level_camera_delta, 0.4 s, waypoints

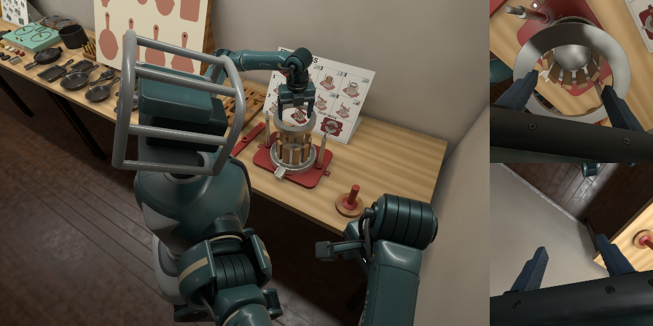R 169 540 169, 0 100 1, -29 -1 96, 69. L 120 659 750, 0 100 1, 100 0 6, 88. Base. Camera 896, -6 77 64, 100 8 0

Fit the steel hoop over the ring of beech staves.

R499499500 L504563498499502500509 B500500500
